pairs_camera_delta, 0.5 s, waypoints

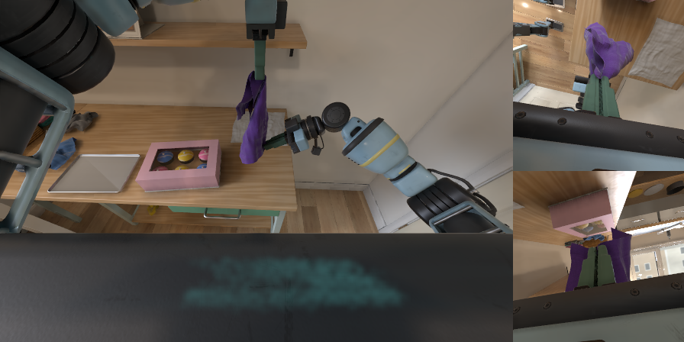R 36 -84 554, -87 30 39, 0 79 -61, 2. L 7 -217 376, 1 62 78, -1 -78 62, 2. Base. Head 0 52. Camera 574, 0 -62 -79

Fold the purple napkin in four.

R: position x=+0 y=+1 z=+0 rotation rx=+0.0 ry=+0.2 rz=-0.2 grip=-2 | L: position x=+0 y=+0 z=-1 rotation rx=-0.3 ry=-0.2 rz=-0.6 grip=-1 | base forward=+0 left=+0 turn_left=+0.0 | head pan=-0.1 tilt=+0.0
